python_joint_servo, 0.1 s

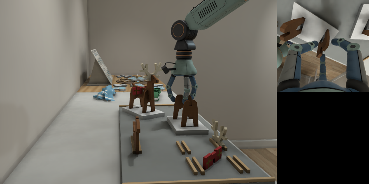R joints 43 30 83 9 62 41, 396 -368 113, -1 4 -100, 2 -100 -4, 46, tips 0 -23 146, 30 17 146, -31 18 146. Torso joints 230. Camera 612 585 322, -5 -98 -19, -100 5 0
arm.servo_j([0.752, 0.527, 1.451, 0.158, 1.080, 0.723])
arm.gripper.move(0.046)
arm.move_thumb(0.000, -0.023, 0.146)
arm.move_index(0.030, 0.017, 0.146)
arm.move_middle(-0.031, 0.018, 0.146)
torso.move(0.230)

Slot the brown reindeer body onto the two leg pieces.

arm.servo_j([0.745, 0.495, 1.402, 0.149, 1.161, 0.684])
arm.gripper.move(0.047)
arm.move_index(0.031, 0.018, 0.146)
arm.move_middle(-0.031, 0.018, 0.147)
